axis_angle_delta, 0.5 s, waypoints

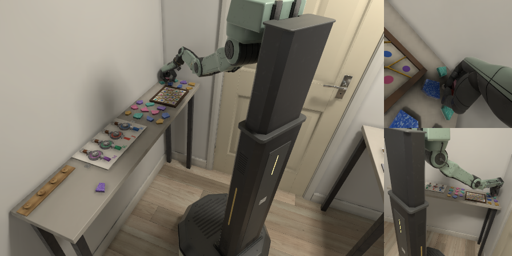R 851 -128 4, 12 -13 -98, 78 63 1, 0, tips 22 41 129, 25 66 131, 8 52 78, -13 50 70. Base. Camera -522 680 787, 64 -48 -60, -58 -81 3

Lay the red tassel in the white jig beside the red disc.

position: -1.7 2.2 3.9; rotation: 0.00 -0.03 -1.00 4.2; thumb: 0.1 0.9 -0.4; index: 0.1 -0.7 -0.4; middle: 0.0 0.1 -0.1; ring: 0.0 0.1 -0.2
base: 0.0 0.0 0.0
